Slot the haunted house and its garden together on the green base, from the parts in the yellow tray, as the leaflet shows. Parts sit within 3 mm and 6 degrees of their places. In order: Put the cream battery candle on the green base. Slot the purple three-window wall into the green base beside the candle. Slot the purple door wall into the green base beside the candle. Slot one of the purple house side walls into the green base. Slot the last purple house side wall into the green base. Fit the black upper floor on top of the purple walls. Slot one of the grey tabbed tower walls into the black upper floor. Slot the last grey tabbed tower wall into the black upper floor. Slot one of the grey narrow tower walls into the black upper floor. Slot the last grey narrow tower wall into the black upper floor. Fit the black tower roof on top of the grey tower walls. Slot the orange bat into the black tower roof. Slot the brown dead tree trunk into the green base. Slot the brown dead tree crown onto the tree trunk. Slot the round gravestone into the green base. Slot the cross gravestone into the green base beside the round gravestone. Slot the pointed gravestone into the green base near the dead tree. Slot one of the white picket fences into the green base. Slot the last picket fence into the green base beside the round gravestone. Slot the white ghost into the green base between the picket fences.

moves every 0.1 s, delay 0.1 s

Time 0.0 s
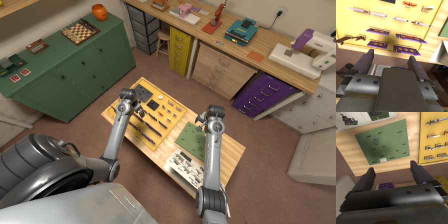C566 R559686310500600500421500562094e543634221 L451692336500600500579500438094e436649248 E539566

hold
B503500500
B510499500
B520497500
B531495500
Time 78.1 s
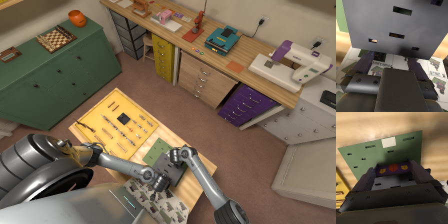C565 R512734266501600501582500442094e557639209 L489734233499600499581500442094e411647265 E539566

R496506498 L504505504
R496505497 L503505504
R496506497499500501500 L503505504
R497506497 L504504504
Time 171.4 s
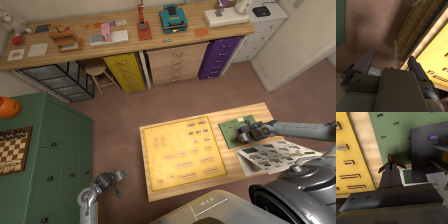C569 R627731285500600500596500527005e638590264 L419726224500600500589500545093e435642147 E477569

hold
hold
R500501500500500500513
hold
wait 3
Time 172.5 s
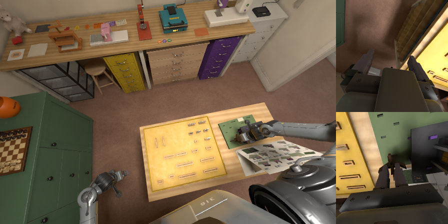C569 R627731285500600500596500527018e638590264 L419726224500600500589500545093e435642147 E477569

R481474495
R463483488500500500500
R451495484
R449504484
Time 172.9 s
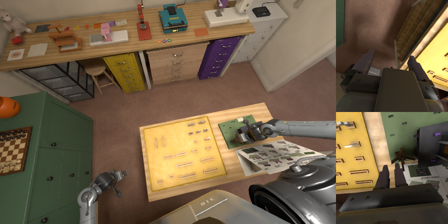C569 R616721282500600500596500527018e640581265 L419726224500600500589500545093e435642147 E477569

R448509485
R450511486
R457510488
R467508490
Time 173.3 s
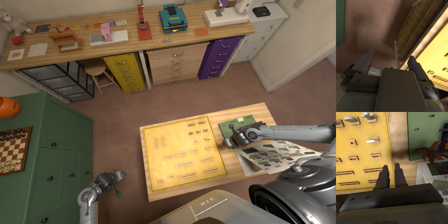C569 R594725275500600500596500527018e638591265 L419726224500600500589500545093e435642147 E477569

R482504494
hold
hold
hold
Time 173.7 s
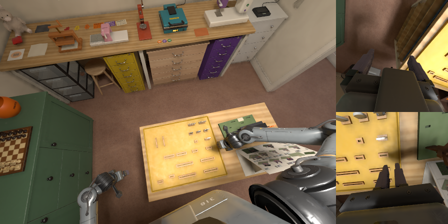C569 R588727273500600500596500527018e636597265 L419726224500600500589500545093e435642147 E477569

hold
B503493500
B508481500
B514468500
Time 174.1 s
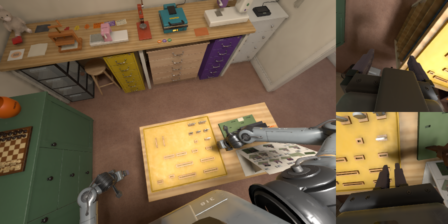C569 R592728276500600500596500527018e641598268 L423727227500600500589500545093e440643151 E477569

B519458500
B523451500
B524447500
B524447500
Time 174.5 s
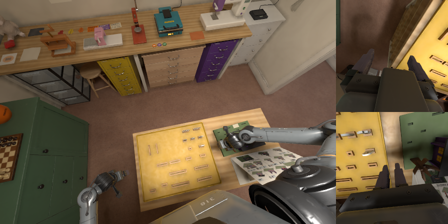C569 R597726278500600500596500526018e645597269 L428726229500600500590500544093e443642152 E477569

B523450500
B520456500
B515466500
B510478500
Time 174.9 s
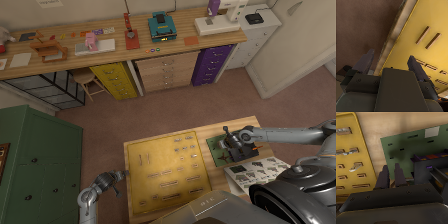C569 R596727277500600500596500527018e644598268 L427727228500600500589500545093e443643151 E477569

B504491500
hold
hold
hold
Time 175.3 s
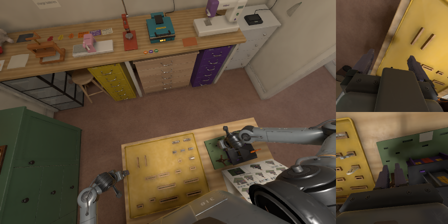C569 R590726274500600500596500526018e638596266 L421725225500600500590500544093e436641149 E477569

hold
hold
hold
R492494499500503500510
R483488498500507500500
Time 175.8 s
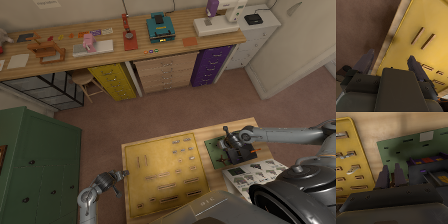C569 R591726274500600500597500526018e640597265 L423726224500600500590500545093e438642148 E477569

R476492498500512500500
R473499498500516500500
R473502497500518500500
R475503497500519500500
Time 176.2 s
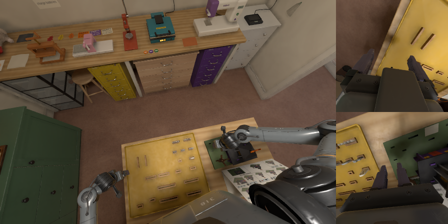C569 R580724273500600500600500506028e637602265 L423726224500600500590500545093e438642148 E477569

R477504497500519500500
R478505497500518500500
R479505497500518500500
R480505498500518500500
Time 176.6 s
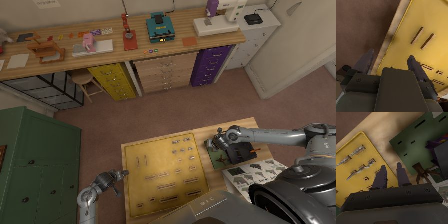C569 R570725271500600500597500478028e633611264 L423726224500600500590500545093e438642148 E477569

R480505498500519500500
R480506498500519500500
R480506498500518500500
R481506498500518500500
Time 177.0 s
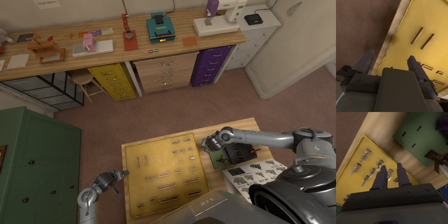C569 R561728271500600500587500451028e627619262 L423726224500600500590500545093e438642148 E477569

R480506498500518500500
R480506497500518500500
R480506498500519500500
R480507498500519500500
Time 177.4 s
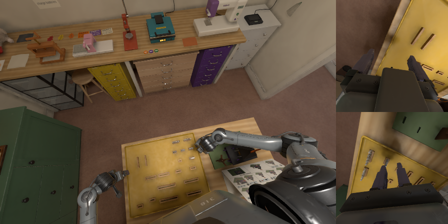C569 R553730270500600500570500428028e621626258 L423726224500600500590500545093e438642148 E477569

R479507497500518500500
R478508497500518500500
R476510498500518500500
R475511497500518500500
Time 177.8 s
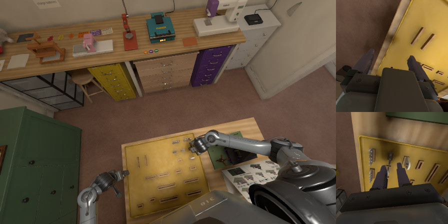C569 R545733269500600500550500413028e616632255 L423726224500600500590500545093e438642148 E477569

R474514497500518500500
R474517497500516500500
R478518498500511500500
R486518499500506500500
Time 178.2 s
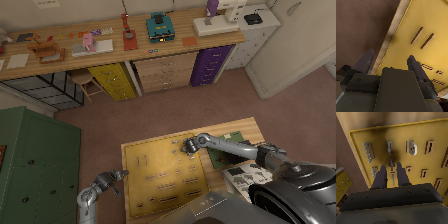C569 R533740267500600500525500403028e606640251 L423726224500600500590500545093e438642148 E477569

R494511500
hold
hold
hold
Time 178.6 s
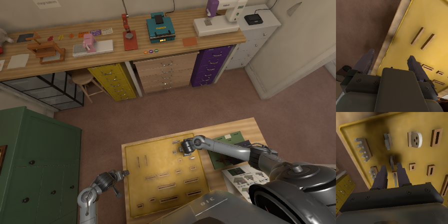C569 R529745267500600500520500402028e601642250 L423726224500600500590500545093e438642148 E477569

hold
hold
R499500499
hold
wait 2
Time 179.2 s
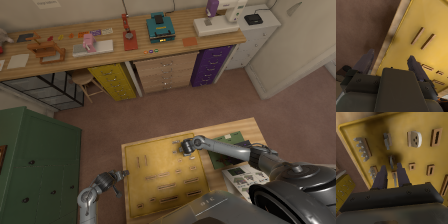C569 R529745267500600500520500402028e601642250 L423726224500600500590500545093e438642148 E477569

R500511500
R500521500
R499521500
R500516501
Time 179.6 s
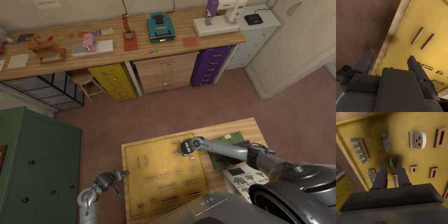C569 R529750267500600500520500402028e599643251 L423726224500600500590500545093e438642148 E477569

R500510501
hold
hold
R501499500501500500472
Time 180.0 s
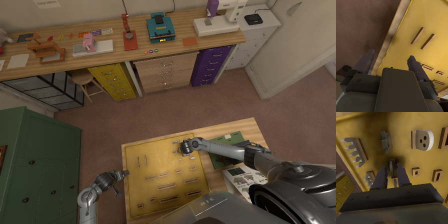C569 R529754267500600500520500402028e596644251 L423726224500600500590500545093e438642148 E477569

hold
R500500500500500500500
hold
hold
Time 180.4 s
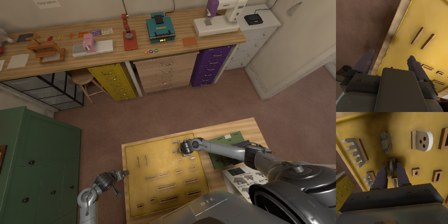C569 R529754267500600500520500402020e597644251 L423726224500600500590500545093e438642148 E477569

hold
hold
hold
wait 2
R500488500
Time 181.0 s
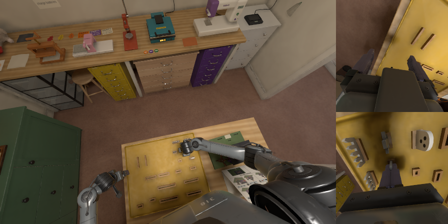C569 R529754267500600500520500402005e597644251 L423726224500600500590500545093e438642148 E477569

R501475500
R504464500
R509457501
R523460503
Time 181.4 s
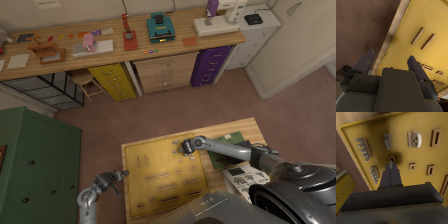C569 R530741267499600501520501402005e602642250 L423726224500600500590500545093e438642148 E477569

R538469505499499499500
R548482506
R552492507500498500500
R553500507
